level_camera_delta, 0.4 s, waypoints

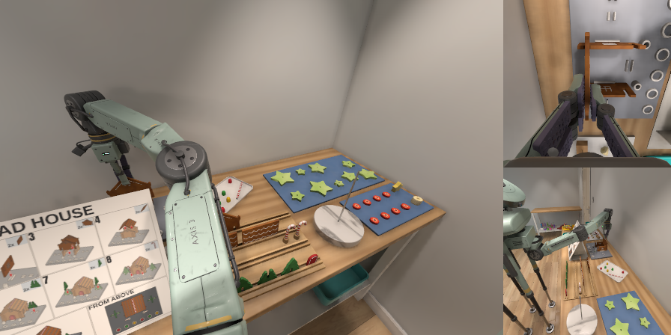R -436 363 478, 0 100 0, 38 0 -92, 6. Base. Head -24 33. Camera 1367, 0 55 83, 100 0 0

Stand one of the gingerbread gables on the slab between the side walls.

R500518500500499499501 B500500500
